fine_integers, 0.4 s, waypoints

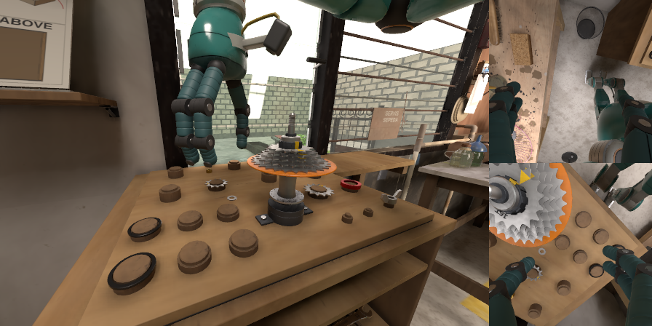R 396 -138 141, -1 1 -100, -59 81 1, 92, tips 0 -58 146, 12 51 147, -12 52 147. L 301 367 361, 0 0 -100, 0 -100 0, 126, tips 0 75 145, 12 -74 147, -12 -74 147. Base. Head -30 16. Camera 180 -46 181, 83 -48 -27, -50 -87 0
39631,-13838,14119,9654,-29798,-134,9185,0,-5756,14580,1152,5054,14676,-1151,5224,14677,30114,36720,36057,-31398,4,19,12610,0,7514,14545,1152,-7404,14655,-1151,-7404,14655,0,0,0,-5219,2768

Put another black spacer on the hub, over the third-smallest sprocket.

42435,-4757,7813,9363,-29974,-67,6055,0,-4452,14555,1151,3075,13068,-1151,3114,13052,30106,36698,36095,-31410,11,-6,12610,0,7514,14545,1152,-7404,14655,-1151,-7404,14655,-10,-4,-1,-5212,2768
